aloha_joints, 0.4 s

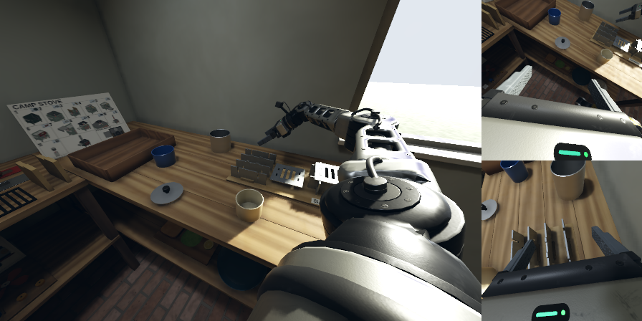R joints 67 88 -74 49 -41 61 -70, 438 -675 903, 72 20 -66, 27 -96 0, 110. L joints 76 50 -28 138 -87 87 30, 342 99 1108, 49 -62 -61, -80 -59 -5, 110. Torso joints 322. Base. Head -51 33. Camera 96 -70 1216, 53 -66 -54, -78 -62 0
[1.331, 0.874, -0.493, 2.403, -1.515, 1.518, 0.518, 1.00, 1.165, 1.534, -1.284, 0.848, -0.719, 1.058, -1.214, 1.00, 0.322, 0.000, 0.000, 0.000, -0.896, 0.569]

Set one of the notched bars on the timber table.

[1.331, 0.873, -0.494, 2.403, -1.516, 1.519, 0.518, 1.00, 1.132, 1.526, -1.300, 0.840, -0.673, 1.034, -1.249, 0.69, 0.322, 0.000, 0.000, 0.000, -0.896, 0.569]
